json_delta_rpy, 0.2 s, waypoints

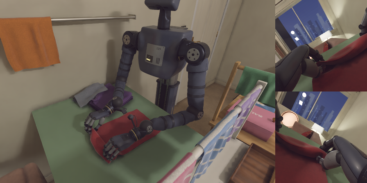R 556 -77 833, 64 7 -76, 77 -13 63, 8, tips 16 39 122, 21 62 125, 4 63 124, -13 59 122, -28 60 109. L 585 90 832, 58 -28 -77, -77 13 -63, 3, tips 16 -41 122, 21 -59 124, 4 -59 124, -13 -57 122, -28 -59 109. Base. Camera 827 459 1441, -66 -54 -53, -65 76 3

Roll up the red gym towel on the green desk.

{"right": {"position": {"x": 0.3, "y": -0.4, "z": 0.0}, "rotation": {"roll": 0.0, "pitch": -0.9, "yaw": -0.1}, "grip": 0.00, "thumb": {"thumb_x": 0.4, "thumb_y": 7.2, "thumb_z": -2.4}, "index": {"index_x": -0.5, "index_y": -5.8, "index_z": -2.0}, "middle": {"middle_x": 0.1, "middle_y": -1.1, "middle_z": -0.3}, "ring": {"ring_x": 0.1, "ring_y": -1.0, "ring_z": -0.3}, "little": {"little_x": 0.1, "little_y": 0.0, "little_z": 0.0}}, "left": {"position": {"x": 0.2, "y": -0.1, "z": 0.8}, "rotation": {"roll": 0.0, "pitch": -0.8, "yaw": 0.0}, "grip": 0.04, "thumb": {"thumb_x": -0.5, "thumb_y": 2.0, "thumb_z": 1.0}, "index": {"index_x": 0.1, "index_y": 1.7, "index_z": -0.1}, "middle": {"middle_x": 0.0, "middle_y": 0.4, "middle_z": 0.4}, "ring": {"ring_x": 0.0, "ring_y": 0.9, "ring_z": 0.0}, "little": {"little_x": 0.0, "little_y": 1.0, "little_z": 0.0}}, "base": {"forward": 0.2, "left": 0.0, "turn_left": 0.0}}
